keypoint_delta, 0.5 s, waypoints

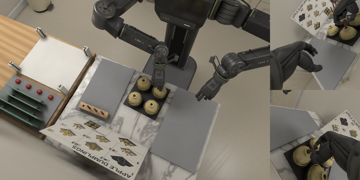R 84 909 381, 1 100 -5, -10 -5 -99, 0, tips 14 29 90, 16 46 92, 5 37 54, -8 35 48, -18 34 44. L 275 855 317, 0 100 0, 71 0 70, 39, tips 12 -13 105, 20 -65 106, 5 -65 106, -8 -34 56, -18 -33 50. Base. Camera 1017, -5 93 37, 100 5 0

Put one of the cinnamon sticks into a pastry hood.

R500521500499501494500501503t501504498i501497498m500500500r500500500l500500500 L500500500496500497503500503t500500500l501500499 B500500500
